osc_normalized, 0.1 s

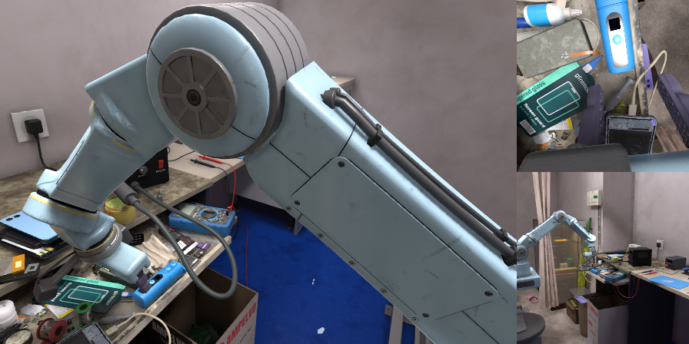R 649 -13 80, 0 -34 -94, -100 0 0, 48. Base. Camera 260 258 481, 40 -82 -40, -88 -46 6

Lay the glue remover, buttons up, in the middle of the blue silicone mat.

[0.000, 0.000, 0.000, 0.000, 0.000, 0.000, -0.33, 0.000, 0.000, 0.000]
